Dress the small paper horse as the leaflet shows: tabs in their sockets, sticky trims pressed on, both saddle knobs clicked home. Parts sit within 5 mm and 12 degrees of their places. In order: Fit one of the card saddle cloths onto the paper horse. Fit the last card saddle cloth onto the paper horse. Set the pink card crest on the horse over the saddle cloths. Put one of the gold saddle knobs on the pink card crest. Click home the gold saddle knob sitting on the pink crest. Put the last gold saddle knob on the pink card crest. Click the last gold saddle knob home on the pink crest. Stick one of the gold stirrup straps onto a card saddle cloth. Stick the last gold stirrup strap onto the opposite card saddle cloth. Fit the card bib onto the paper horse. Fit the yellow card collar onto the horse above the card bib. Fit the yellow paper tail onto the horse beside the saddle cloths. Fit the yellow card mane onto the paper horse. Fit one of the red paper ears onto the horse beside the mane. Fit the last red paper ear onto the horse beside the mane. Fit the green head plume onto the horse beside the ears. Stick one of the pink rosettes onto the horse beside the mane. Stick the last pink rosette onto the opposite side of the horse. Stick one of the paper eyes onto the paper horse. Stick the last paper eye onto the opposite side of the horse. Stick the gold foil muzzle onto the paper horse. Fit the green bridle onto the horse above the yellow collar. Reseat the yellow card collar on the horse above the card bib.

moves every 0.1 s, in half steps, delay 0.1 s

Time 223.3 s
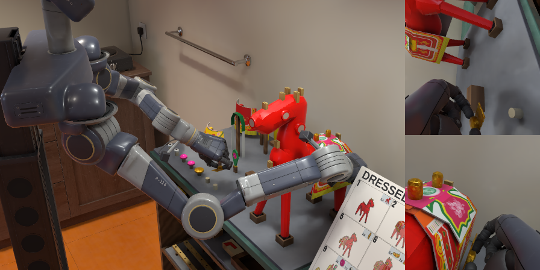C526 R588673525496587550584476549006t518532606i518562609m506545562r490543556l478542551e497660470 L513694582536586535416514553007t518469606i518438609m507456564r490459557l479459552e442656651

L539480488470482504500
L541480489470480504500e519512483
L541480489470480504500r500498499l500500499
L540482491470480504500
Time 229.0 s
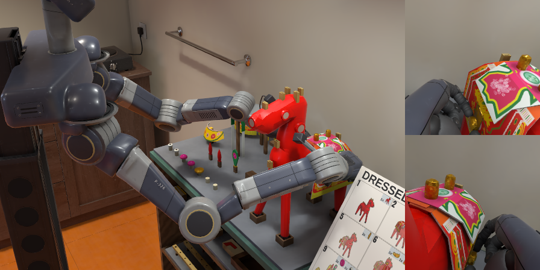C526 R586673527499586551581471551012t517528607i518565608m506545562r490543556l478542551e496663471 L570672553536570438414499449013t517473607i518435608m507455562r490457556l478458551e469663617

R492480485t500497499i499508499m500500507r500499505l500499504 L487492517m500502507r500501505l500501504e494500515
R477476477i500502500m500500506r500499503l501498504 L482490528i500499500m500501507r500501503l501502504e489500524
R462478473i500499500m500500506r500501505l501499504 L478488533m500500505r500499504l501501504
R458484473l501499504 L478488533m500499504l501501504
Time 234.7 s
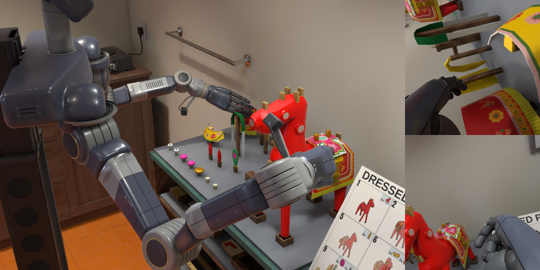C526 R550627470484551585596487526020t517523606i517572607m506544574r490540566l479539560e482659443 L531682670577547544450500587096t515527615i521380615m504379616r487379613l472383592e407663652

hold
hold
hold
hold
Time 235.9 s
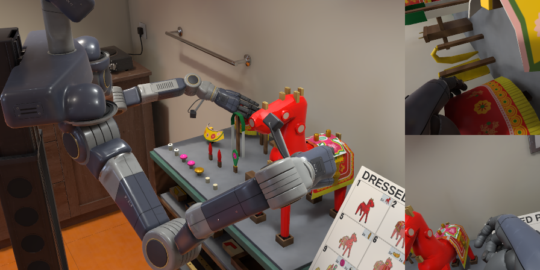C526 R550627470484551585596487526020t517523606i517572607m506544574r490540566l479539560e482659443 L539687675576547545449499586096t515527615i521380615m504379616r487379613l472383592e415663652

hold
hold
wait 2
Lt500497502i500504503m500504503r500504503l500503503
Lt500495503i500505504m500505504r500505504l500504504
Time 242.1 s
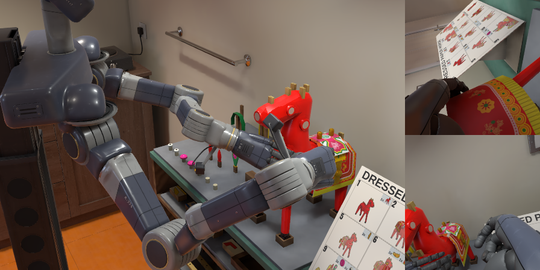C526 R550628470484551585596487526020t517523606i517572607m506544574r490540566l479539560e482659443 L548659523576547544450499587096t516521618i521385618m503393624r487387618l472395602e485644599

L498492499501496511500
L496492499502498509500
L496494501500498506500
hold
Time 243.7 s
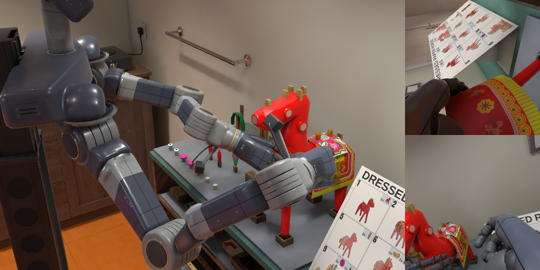C526 R550628470484551585596487526020t517523606i517572607m506544574r490540566l479539560e482659443 L547661522571553546448495585096t515521618i521385618m504393624r487387618l472395602e485643596

L498498501
hold
hold
hold
L498498501
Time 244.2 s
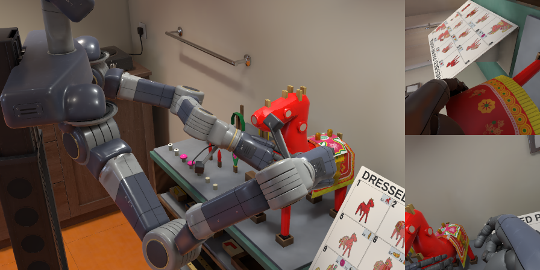C526 R550628470484551585596487526020t517523606i517572607m506544574r490540566l479539560e482659443 L547661522571553547448495585096t516521618i521385618m504393624r487387618l472395602e485643596

hold
hold
hold
Lt501497502i500505502m499502501
Lt500499500i500501500m500501500
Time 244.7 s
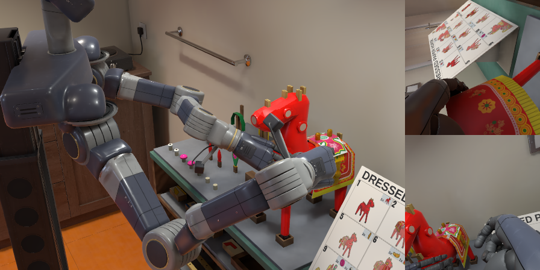C526 R550627470484551585596487526020t517523606i517572607m506544574r490540566l479539560e482659443 L547660522571553547448495585096t516521618i521385618m504393624r487387618l472395602e485643596

Lt498501499i500499499m500499499r500499499l500499499
Lt500502498i500497498m500498498r500497498l500498498
Lt500503498i500496498m500496498r500496497l500496497
Lt500505498i500495497m500494497r500494496l500494496
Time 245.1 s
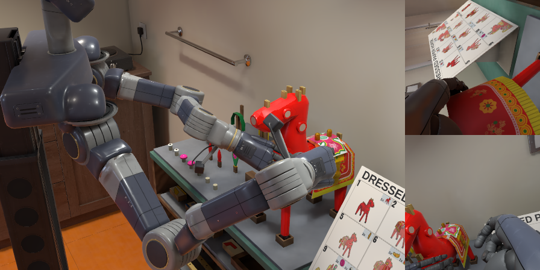C526 R550628470484551585596487526020t517523606i517572607m506544574r490540566l479539560e482659443 L547661522571553547448495585096t515522617i521383617m504392623r487386617l472394601e485643596

Lt499506497i500495496m500488493r500493495l500489491
Lt499504498i500498499l500491492
Lm500492495l500493494
Li500501501
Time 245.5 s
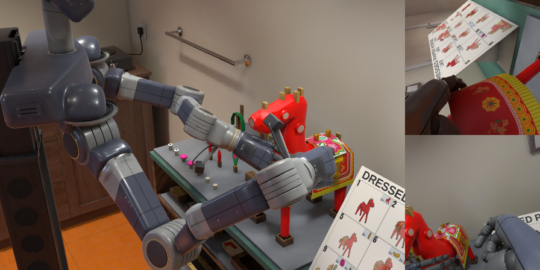C526 R550628470484551585596487526020t517523606i517572607m506544574r490540566l479539560e482659443 L547661522571553547448495585096t515529614i521378613m504381617r487378612l472384593e485643596

hold
hold
L496498501
L488492497
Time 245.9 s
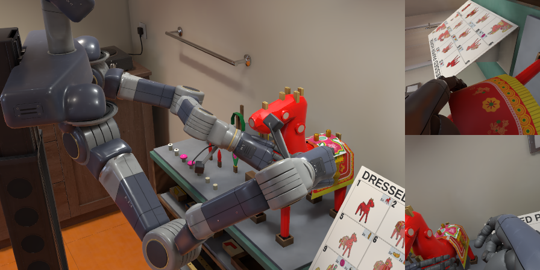C526 R550628470484551585596487526020t517523606i517572607m506544574r490540566l479539560e482659443 L547661522571553547448495585096t515529614i521379614m504378615r487377611l471381590e485643596

L479486492
L467478484
L461472476
L461470476
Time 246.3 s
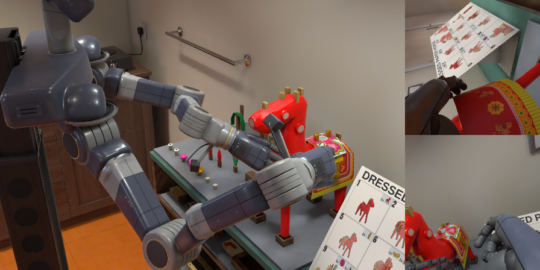C526 R550628470484551585596487526020t517523606i517572607m506544574r490540566l479539560e482659443 L543658520571553547448495585096t515529614i521379614m504378615r487377611l471381590e486643594

L468476482
L480486490
hold
hold
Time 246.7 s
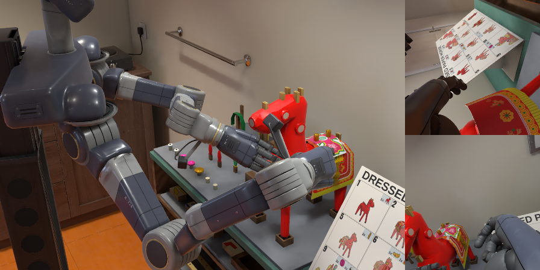C526 R550628470484551585596487526020t517523606i517572607m506544574r490540566l479539560e482659443 L537653515571553547448495585096t515529614i521379614m504378615r487377611l471381590e486641590

hold
hold
hold
L497498503
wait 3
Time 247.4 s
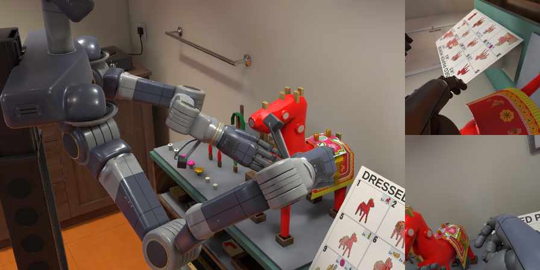C526 R550628470484551585596487526020t517523606i517572607m506544574r490540566l479539560e482659443 L537653516571553547448495585096t515529614i521379614m504378615r487377611l471381590e486641590

Lt500499500
Lt500496503i501504504m500503502r500511504l500502502
Lt500490507i502511508m501508506r500548504l501522513
Lt498486508i503514509m502513509r502576478l505562509
Lt502487506i502512506m502513508r502567454l507576480
Lt500492503i501507503r503536457l506555457
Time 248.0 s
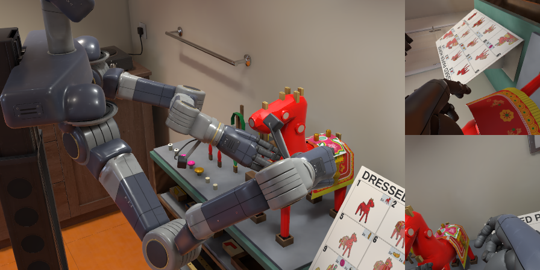C526 R550628470484551585596487526020t517523606i517572607m506544574r490540566l479539560e482659443 L537653516571553547448495585096t514518621i523389622m505387622r487441605l474423605e486641590

Ll503522462
Lr501501494l501502482
Lr500500494l501499494
hold
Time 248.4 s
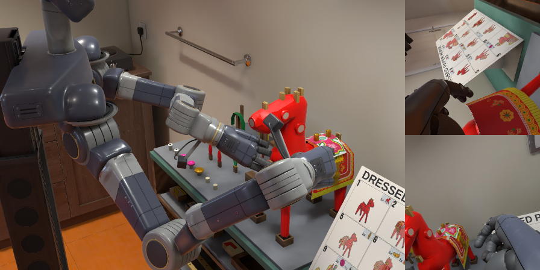C526 R550628470484551585596487526020t517523606i517572607m506544574r490540566l479539560e482659443 L537653516571553547448495585096t515512623i524394624m506393625r490460570l478461562e486641590

hold
Lr500500499
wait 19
L484506504497498503500t500488502i500510501m500506500
L470514510492498506500t500482502i500516501m500512500
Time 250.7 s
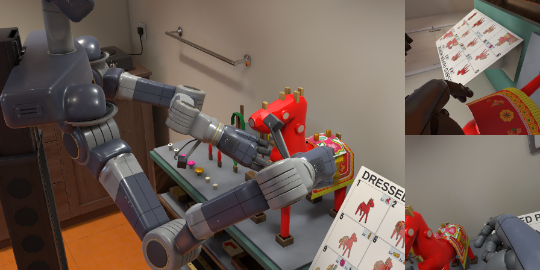C526 R550628470484551585596487526020t517523606i517572607m506544574r490540566l479539560e482659443 L537653516571553547448495585096t515512623i524394624m506394625r490460566l479461560e486641590

L453524518488496511500t500483501i500514501m500512500
L442530529483494516500t500488500i500512500m500512500e488530526
L440530543479492521500t500488500i500512500m500512500
L444524557476490524500t500484500i500511500m500512500
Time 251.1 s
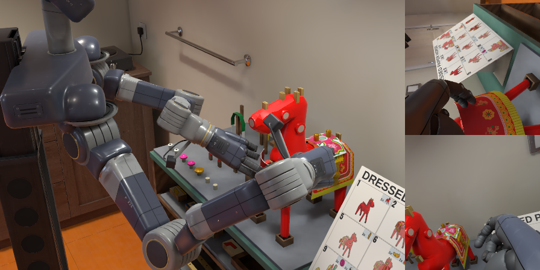C526 R550628470484551585596487526020t517523606i517572607m506544574r490540566l479539560e482659443 L529658518566560544446497584073t515495624i524409625m506405625r490460566l479461560e484646593

L452518567474488524500t500486500i500512500m500512500
L460512574474486524500t500490500i500512500m500512500
L469508581476484524500t500491500i500512500m500512500e464538562
L475504582476484524500t500491500i500513500m500512500e459534563
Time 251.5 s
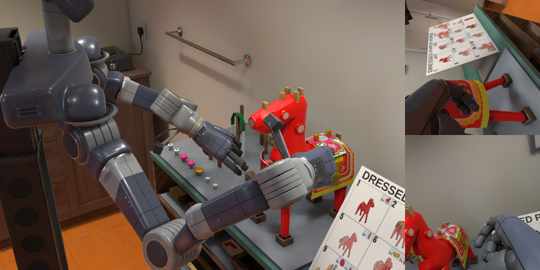C526 R550627470484551585596487526020t517523606i517572607m506544574r490540566l479539560e482659443 L517664533549580534439503579040t515478624i524426626m506422625r490460566l479461560e478656606

L480502586475484522500t500490500i500506500m500512500
L482502586475484522500t500497500i500506500m500510500
L482500586477484523500t500497500m500505500
L484500587477484523500t500498499m500500499
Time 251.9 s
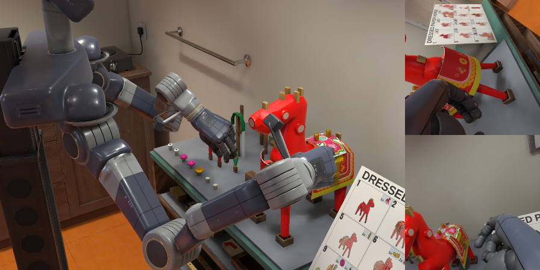C526 R550627470484551585596487526020t517523606i517572607m506544574r490540566l479539560e482659443 L511665551530593523429506570017t515469625i524437626m506436625r490460566l479461560e467665619

L485500589477484523500t501493498i499504499m500501499r500499498l500500499
L485500589475484522500t500498500i500502500m500501500r500500499l500501500e442524536
L485500589476482520500t500496499i500503499m500504500r500500499l500500499
L487502590478482521500t500494498i500504499m500505499r500500497l500500497
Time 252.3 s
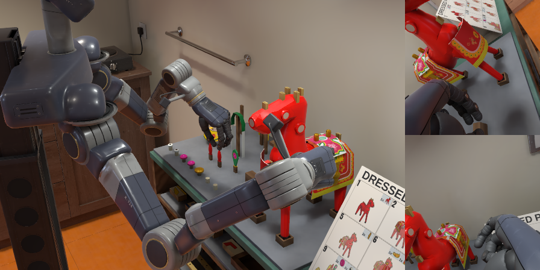C526 R550628470484551585596487526020t517523606i517572607m506544574r490540566l479539560e482659443 L508666569512599507420506560010t516464623i523441625m506438625r490460565l479461559e453672627

L487502588476482520500t500502500i500498500m500501500r500500501l500500501
L485502589476482520500m500499501
L485504589476482520500r500500502l500500502e460506518
L487506590476482520500e458494532
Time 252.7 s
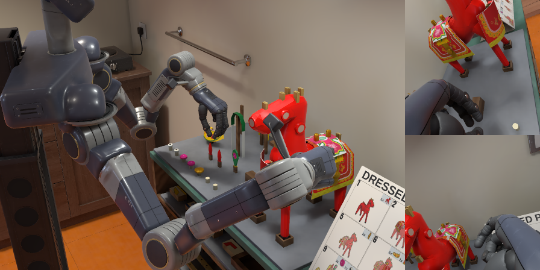C526 R550627470484551585596487526020t517523606i517572607m506544574r490540566l479539560e482659443 L504666588497599489412503548009t515464623i524441625m506441625r490460565l478461559e442676631

L487506590476482520500t500501501m500499500e456486539
L487506590476482520500l501500500e457484540
L487510588476482518500e458480538
L490512587476482518500e464480531
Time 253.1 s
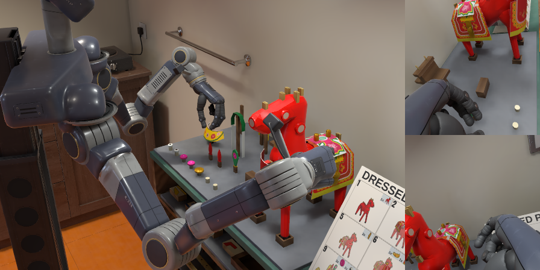C526 R550627470484551585596487526020t517523606i517572607m506544574r490540566l479539560e482659443 L502667607485594469406497535013t515467624i524439625m506440625r490460566l478461560e432675638

L492512587474482520500e468478531
L492516585474482520500e475478528
L495518584476482518500e486482521
L498520580476482518500
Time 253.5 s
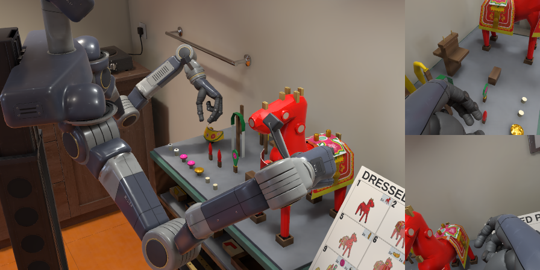C526 R550627470484551585596487526020t517523606i517572607m506544574r490540566l479539560e482659443 L500670625478583448403489523013t515467625i524439625m506439625r490460566l479461560e425670645

L498524579476482518500
L499526577476482518500
L501528575476482520500
L501530571476482520500
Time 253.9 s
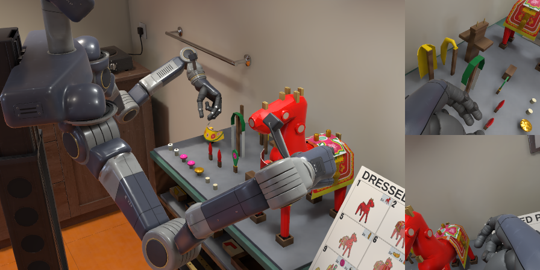C526 R550627470484551585596487526020t517523606i517572607m506544574r490540566l479539560e482659443 L500675642476568431403478513013t515467625i524439625m506439625r490460566l479461560e425666648

L499532568476480518500
L500532566478480519500
L503534557481482515500
L505534547484486512500
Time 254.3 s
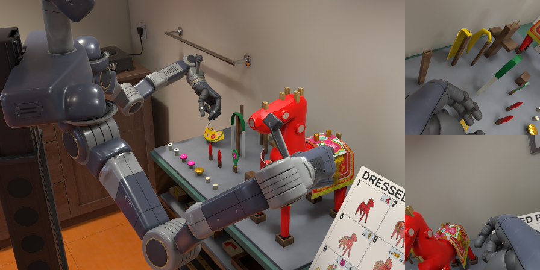C526 R550627470484551585596487526020t517523606i517572607m506544574r490540566l479539560e482659443 L500681657478549416406465504013t515467625i524439625m506439625r490460566l479461560e430660652

L508530531491492508500
L510524515
L507514506
L499504502500498500500
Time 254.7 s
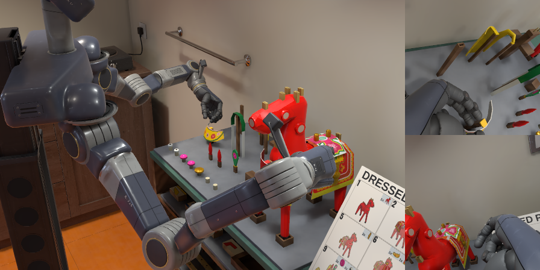C526 R550627470484551585596487526020t517523606i517572607m506544574r490540566l479539560e482659443 L503687664481541411408460501013t515467625i524439625m506439625r490460566l479461560e437653654

hold
hold
hold
hold
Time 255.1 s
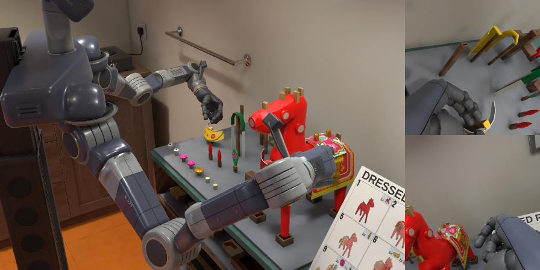C526 R550627470484551585596487526020t517523606i517572607m506544574r490540566l479539560e482659443 L503688665482541411408460500013t515467625i524439625m506439625r490460566l479461560e438653654

L499500496
hold
hold
hold
L494508498
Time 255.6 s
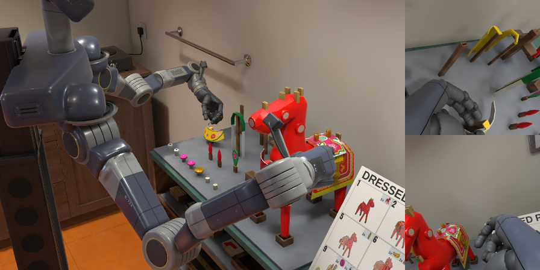C526 R550627470484551585596487526020t517523606i517572607m506544574r490540566l479539560e482659443 L503688664482541411408460500013t515467625i524439625m506439625r490460566l479461560e438654654

L490518497
L486524498502502501500
L486526498
L488524499500500500500
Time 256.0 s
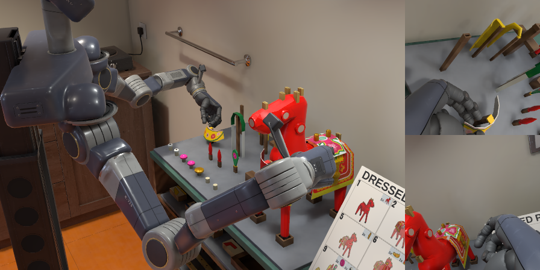C526 R550627470484551585596487526020t517523606i517572607m506544574r490540566l479539560e482659443 L501693664481542411409460501013t515467625i524439625m506439625r490460566l479461560e437655653

L488520499
L490516497
L492512498
L494506498
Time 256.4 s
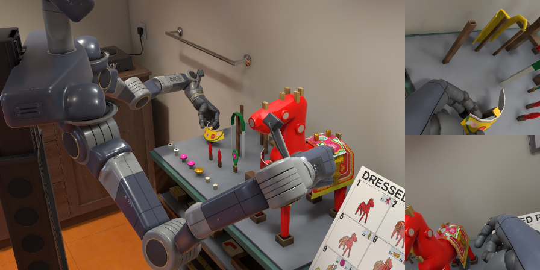C526 R550627470484551585596487526020t517523606i517572607m506544574r490540566l479539560e482659443 L499697664481541411409460501013t515467625i524439625m506439625r490460566l479461560e436656652

hold
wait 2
Lt500494500i500505500m500505500
hold
Lt500494500i500505500m500505500
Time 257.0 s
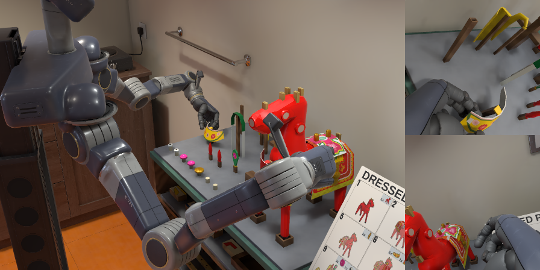C526 R550627470484551585596487526020t517523606i517572607m506544574r490540566l479539560e482659443 L499698664481541411409459501011t515466625i524440625m506440625r490460566l479461560e436657652

Lt500494500i500505500m500505500
Li500505500m500505500
Lt500497499i500501499m500501499
Lt501493497i499502498m500502498r500500499l500500499
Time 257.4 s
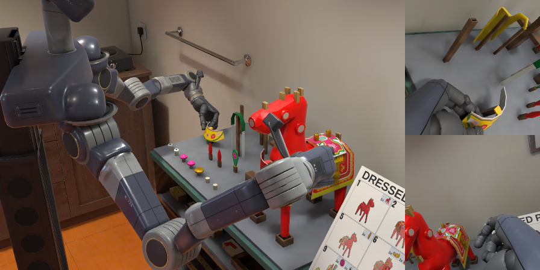C526 R550627470484551585596487526020t517523606i517572607m506544574r490540566l479539560e482659443 L499698664481541411409459501000t515460625i524446626m506446626r490460566l479461560e436657652

Lt501490496i499503498m500503498r500500497l500500497
L498492499l501500497
L498482499i499505499m500504498r500500497
L497468495r500500497l501499498e486498506
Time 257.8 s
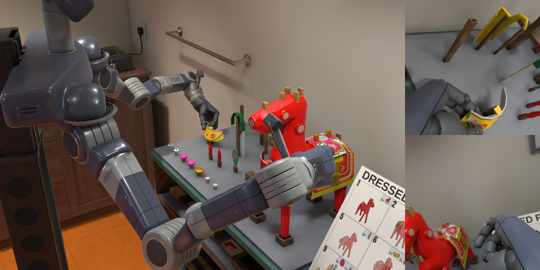C526 R550627470484551585596487526020t517523606i517572607m506544574r490540566l479539560e482659443 L499697664481541411409459501000t515459624i524445625m507446625r490460564l479461557e436657652

L496456491m499504498l500500498
L497446474r500500497l500500498
L498438448500502500500r500500497l500500498
L500438425
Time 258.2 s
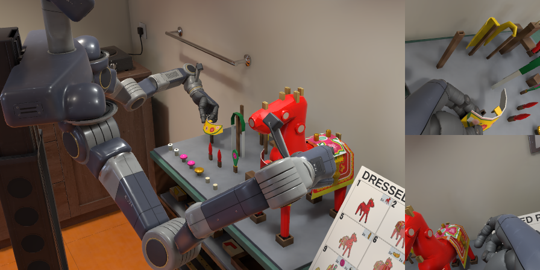C526 R550627470484551585596487526020t517523606i517572607m506544574r490540566l479539560e482658443 L499688661481542411409460501000t515459624i524446626m506446625r490460561l479460555e431659653

L502442413r500499497l500499498
L502448407500502500500e479534478
L504452405e477520487
L505456404r500499499l500499499e485516487
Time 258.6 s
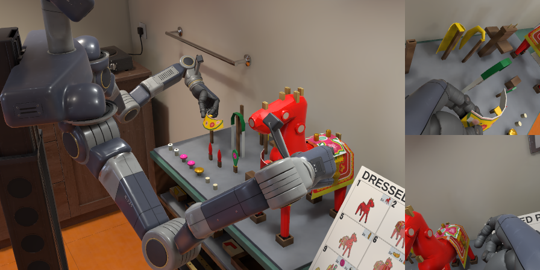C526 R550627470484551585596487526020t517523606i517572607m506544574r490540566l479539560e482658443 L499676643480543412409459501000t515459624i524446626m506446625r490460557l478460552e425668647

L507458402500502500500e496518484
L508460400e507518483
L508462400r499499499l500499499e511516482
L509466401498502499500e517512484
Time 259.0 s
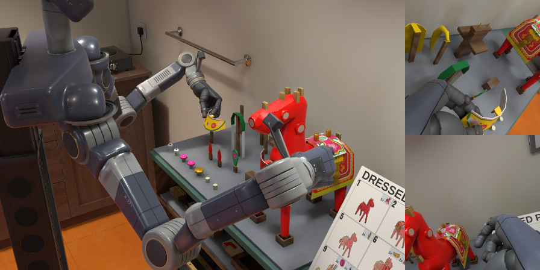C526 R550627470484551585596487526020t517523606i517572607m506544574r490540566l479539560e482659443 L501667622478543412409459502000t515459624i524446626m506446625r490459557l478459552e423671644

L511468401
L513470402500502500500
L516472401500502500500
L518472399498502499500
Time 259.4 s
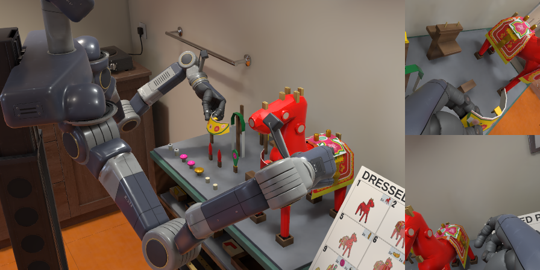C526 R550627470484551585596487526020t517523606i517572607m506544574r490540566l479539560e482659443 L503660600477543413409459503000t515459624i524446626m506446625r490458556l478458551e428674641

L520474402e543490496
L520474402498502499500e549492489
L522476402e557492481
L524476401e560486480
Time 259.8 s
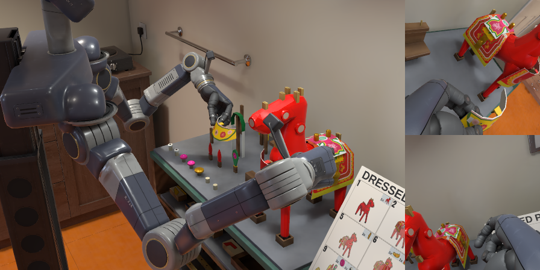C526 R550628470484551585596487526020t517523606i517572607m506544574r490540566l479539560e482659443 L507655580476543413409459505000t515459624i524446626m506446625r490458556l478458551e438672639

L526478401e561480482
L528478402e564476479
L531478405498498499500e566474473
L537480407498496499500e565470469
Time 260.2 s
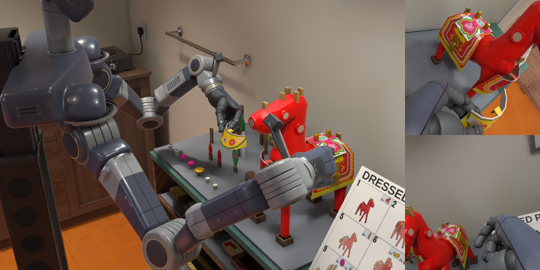C526 R550628470484551585596487526020t517523606i517572607m506544574r490540566l479539560e482659443 L514649555475542413409459506000t515459624i524446626m506446625r490458556l478458551e452668634

L544482411498494499500
L552478419499492498500
L559472432499490498500
L561474455498490499500
